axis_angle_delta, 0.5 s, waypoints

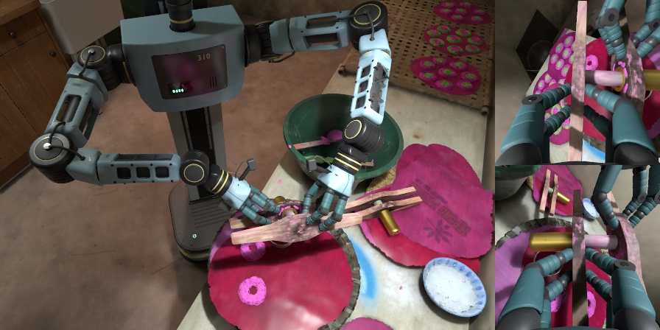R 508 101 229, 43 70 -57, 82 -5 56, 10, tips 19 -11 130, 19 15 131, -19 15 131, -19 -11 130. L 579 185 271, 43 -61 -66, -83 3 -56, 10, tips 18 14 129, 19 -12 130, -19 -13 131, -19 13 130. Camera 879 -62 917, -60 18 -78, 29 96 -1

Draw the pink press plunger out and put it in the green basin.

right position: -0.3 0.0 -0.2; rotation: -0.32 0.49 0.82 0.7; gripper: 0.0; thumb: 0.0 3.5 -2.5; index: 0.0 -5.1 -5.4; middle: 0.0 -5.1 -5.1; ring: 0.0 4.7 -4.6
left position: 4.1 -0.5 2.9; rotation: 0.85 -0.31 -0.43 0.3; gripper: 0.0; thumb: 0.0 -3.6 -2.6; index: 0.0 4.8 -5.0; middle: 0.0 4.9 -5.0; ring: 0.0 -4.9 -4.8
